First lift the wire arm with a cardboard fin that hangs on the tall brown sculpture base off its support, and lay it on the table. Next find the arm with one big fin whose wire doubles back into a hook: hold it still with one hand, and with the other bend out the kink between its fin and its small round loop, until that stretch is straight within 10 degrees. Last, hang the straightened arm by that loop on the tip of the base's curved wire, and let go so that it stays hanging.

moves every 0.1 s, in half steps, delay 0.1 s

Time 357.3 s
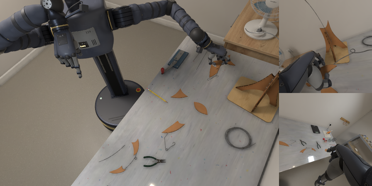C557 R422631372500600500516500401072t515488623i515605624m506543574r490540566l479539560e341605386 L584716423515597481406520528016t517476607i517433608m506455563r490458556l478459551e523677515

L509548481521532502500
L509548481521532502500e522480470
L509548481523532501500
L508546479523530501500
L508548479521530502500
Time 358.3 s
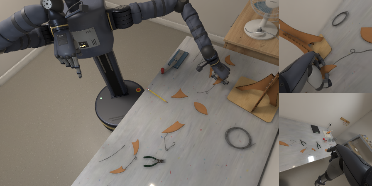C557 R422631372500600500516500401072t515488623i515605624m506543574r490540566l479539560e341605386 L587745415510599511431499572016t517476607i517433608m506455563r490458556l478459551e536660493

L500546500
L500530500
L501516502
L498504501
hold
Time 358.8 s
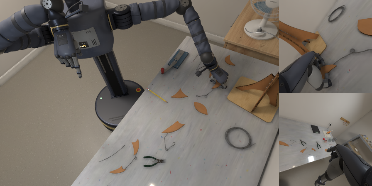C557 R422631372500600500516500401072t515488623i515605624m506543574r490540566l479539560e341605386 L588754415511599511431499572016t517476607i517433608m506455563r490458556l478459551e538657485

hold
L500500500
L500504500
L500508500
L500510500
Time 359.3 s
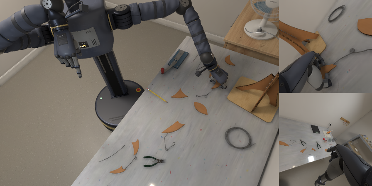C557 R422631372500600500516500401072t515488623i515605624m506543574r490540566l479539560e341605386 L587754415510599511431500572016t517476607i517433608m506455563r490458556l478459551e538657485

L500510500
L500500500
hold
hold
hold
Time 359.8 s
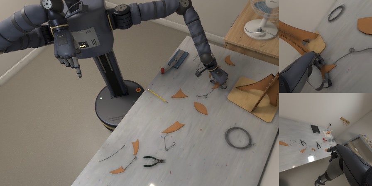C557 R422631372500600500516500401072t515488623i515605624m506543574r490540566l479539560e341605386 L588755415511599511431500572016t517476607i517433608m506455563r490458556l478459551e538657484

hold
hold
Lt501490496i502510496r500499500
Lt500496499i500504499
Lt500501500i500499500r500501500
Lt500503500i500498500r500501500
